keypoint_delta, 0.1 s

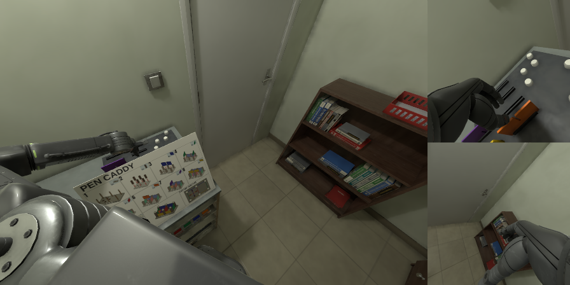R 428 113 254, 0 100 0, 39 0 92, 81, tips 13 -10 103, 18 89 104, 3 90 105, -11 90 102, -24 88 86. L -376 557 422, -1 100 1, 50 1 -87, 20, tips 12 -23 105, 18 -56 105, 4 -56 105, -10 -56 102, -23 -58 91. Base. Head 23 49. Camera 675, 0 75 66, 100 0 0

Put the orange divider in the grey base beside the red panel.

R500500499500500501500500501 L513524505504500500500500498t500500500m500500500r500501500l500500500
